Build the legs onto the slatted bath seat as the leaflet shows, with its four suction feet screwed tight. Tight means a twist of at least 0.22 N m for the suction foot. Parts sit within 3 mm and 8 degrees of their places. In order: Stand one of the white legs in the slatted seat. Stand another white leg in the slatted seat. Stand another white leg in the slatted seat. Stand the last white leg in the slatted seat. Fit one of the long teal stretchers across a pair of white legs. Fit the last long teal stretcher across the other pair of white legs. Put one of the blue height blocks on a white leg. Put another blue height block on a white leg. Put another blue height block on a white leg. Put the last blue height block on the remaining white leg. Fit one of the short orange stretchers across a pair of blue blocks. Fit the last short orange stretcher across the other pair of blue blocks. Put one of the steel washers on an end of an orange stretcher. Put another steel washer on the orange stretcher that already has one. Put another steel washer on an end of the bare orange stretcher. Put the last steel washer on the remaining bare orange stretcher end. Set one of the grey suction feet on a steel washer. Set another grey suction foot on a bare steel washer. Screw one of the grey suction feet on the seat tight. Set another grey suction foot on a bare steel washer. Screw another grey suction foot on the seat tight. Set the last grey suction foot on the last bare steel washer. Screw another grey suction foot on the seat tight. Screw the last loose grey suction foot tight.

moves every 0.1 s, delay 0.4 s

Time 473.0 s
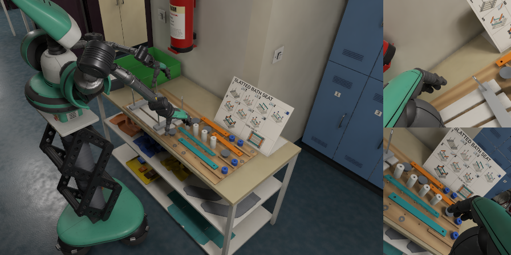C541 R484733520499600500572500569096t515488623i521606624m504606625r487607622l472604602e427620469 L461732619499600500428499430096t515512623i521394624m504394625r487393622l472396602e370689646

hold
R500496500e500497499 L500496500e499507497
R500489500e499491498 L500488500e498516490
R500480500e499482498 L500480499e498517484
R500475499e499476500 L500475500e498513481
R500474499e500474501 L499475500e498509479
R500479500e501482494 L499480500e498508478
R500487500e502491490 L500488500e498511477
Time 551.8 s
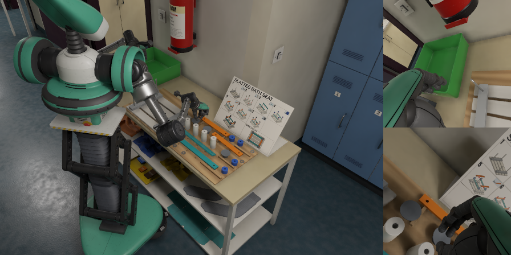C541 R514775592501600500565499576013t515533624i523561626m506561626r490540566l479539559e484714490 L432720644499600500482499402096t515512623i521394624m504394625r487393622l472396602e350700600

hold
hold
R500491500
R500480500
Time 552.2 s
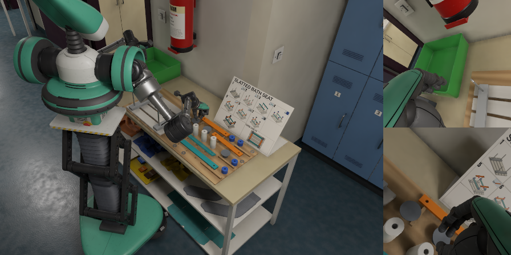C541 R514775592500600500565500576013t515533624i523561626m506561626r490540566l479539559e489710490 L432719644499600500482499402096t515512623i521394624m504394625r487393622l472396602e350700600

R501467500
R500458500
R500452500e512486497
R500451501e512486498
R500451500e511488500
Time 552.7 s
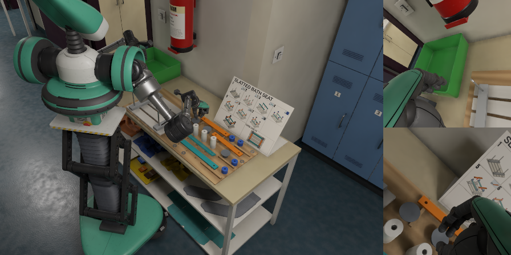C541 R514771592500600500565500576013t515533624i523561626m506561626r490540566l479539559e490709489 L432720644499600499482499402096t515512623i521394624m504394625r487393622l472396602e350700600

R500453500e509490502
R500463500
R500473501
R500485500
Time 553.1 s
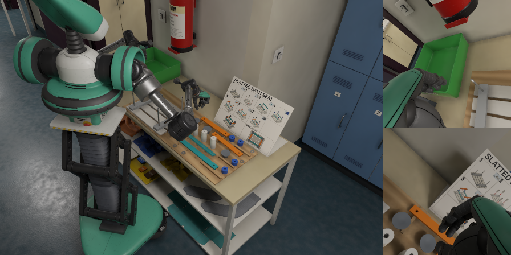C541 R514753592501600500565499576013t515533624i523561626m506561626r490540566l479539559e494704488 L432720644499600499482499402096t515512623i521394624m504394625r487393622l472396602e350700600

hold
hold
hold
hold
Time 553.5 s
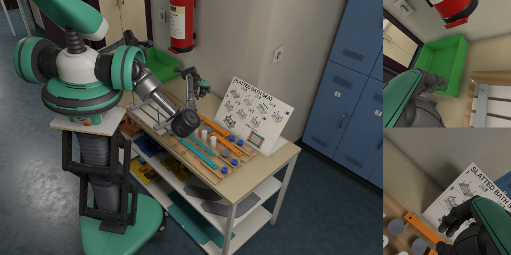C541 R513737592501600500565499576013t515533624i523561626m506561626r490540566l479539559e497701489 L432719644499600499482499402096t515512623i521394624m504394625r487393622l472396602e350700600

hold
R498501502500498500500
R492502505499492501500e499505504
R485503509497484501500e496511508
R479503514497477502500e494516513
R475502518499472502500e493517516
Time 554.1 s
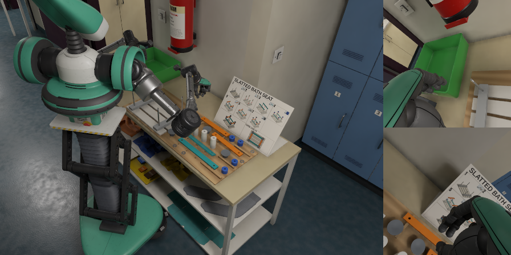C541 R513736592501600500565500576013t515533624i523561626m506561626r490540566l479539559e497701489 L432719644499600499482499402096t515512623i521394624m504394625r487393622l472396602e350700600

R473501520501470501500e492518516
R474498519503473500500e493516516
R480496515503479500500e494511513
R488497509502488500500e497506508
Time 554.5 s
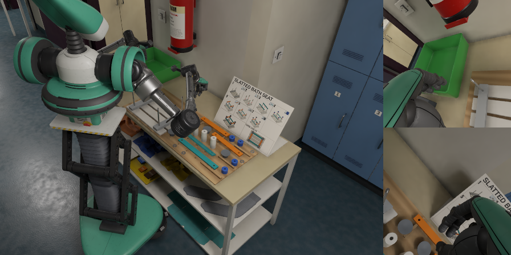C541 R508737595500600497549503587013t515533624i523561626m506561626r490540566l479539559e496704492 L432719644499600500482499402096t515512623i521394624m504394625r487393622l472396602e350700600

hold
R499501500501499501500
R501500500
hold
